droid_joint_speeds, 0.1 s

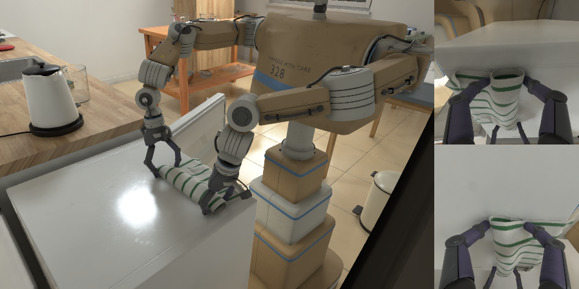R joints 94 11 -118 55 -57 28 -44, 498 -148 866, -3 26 -97, -100 -10 0, 60, tips 0 -38 146, 0 39 146. L joints 91 7 -109 64 -59 14 -24, 476 81 866, 2 -26 -97, 100 10 0, 57, tips 0 36 146, 0 -38 146. Torso joints 511. Base. Camera 854 546 1409, -55 -67 -51, -78 62 2

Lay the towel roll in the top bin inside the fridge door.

[0.00, 0.00, 0.00, 0.00, 0.00, 0.00, 0.00, 0.60, 0.000, 0.023, 0.000, 0.000, -0.018, 0.000, 0.00, 0.00, 0.00, 0.00, 0.00, 0.00, 0.00, 0.61, 0.000, -0.019, 0.000, 0.000, 0.019, 0.000, 0.000, 0.000, 0.000, 0.00]
